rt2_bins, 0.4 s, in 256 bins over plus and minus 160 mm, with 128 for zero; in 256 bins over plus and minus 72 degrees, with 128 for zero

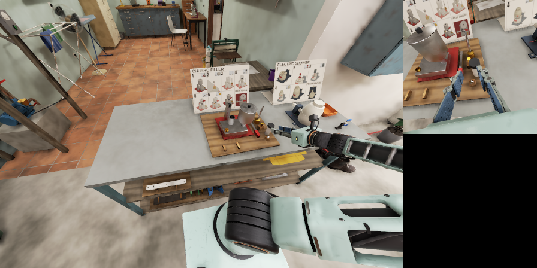R 405 -385 121, 81 9 -57, 11 -99 0, 40. Base. Camera -3 120 656, 64 -12 -75, -19 -98 0

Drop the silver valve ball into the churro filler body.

0 133 131 108 128 128 128 195 128 128 128
